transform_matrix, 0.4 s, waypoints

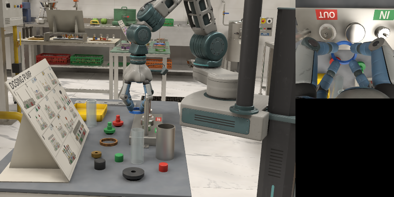R 341 157 91, 1 0 -100, 28 96 0, 39, tips 0 -31 156, 29 0 155, 0 27 156, -29 0 156. Base. Camera -407 1343 463, 49 -84 -24, -86 -51 3
matrix: -0.961 0.275 0.007 0.341 0.275 0.961 0.000 0.157 -0.007 0.002 -1.000 0.091; gripper: 0.039; thumb: 0.000 -0.031 0.156; index: 0.029 0.000 0.155; middle: 0.000 0.027 0.156; ring: -0.029 0.000 0.156
base: 0.000 0.000 0.000

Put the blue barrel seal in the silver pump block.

matrix: -0.962 0.274 0.000 0.294 0.274 0.962 0.000 0.160 0.000 0.000 -1.000 0.087; gripper: 0.025; thumb: 0.000 -0.024 0.153; index: 0.016 0.000 0.150; middle: 0.000 0.014 0.150; ring: -0.016 0.000 0.150
